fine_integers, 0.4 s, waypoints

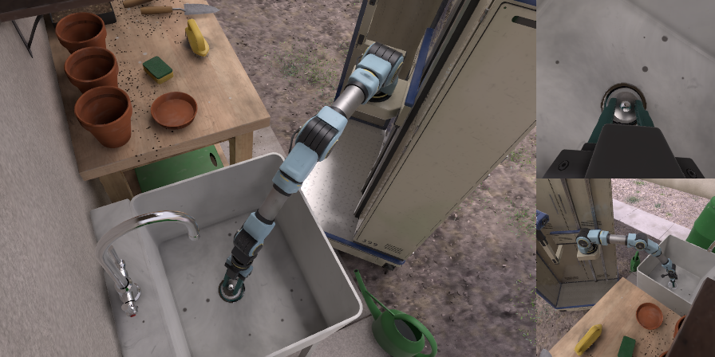R 901 -338 572, 35 -10 -93, -28 -96 0, 33. Camera 1269 -147 1926, -51 -15 -85, -37 93 6
90068,-33781,57235,30081,-4323,5647,3332

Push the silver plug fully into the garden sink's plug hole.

90096,-33774,58012,30092,-4319,5607,7606
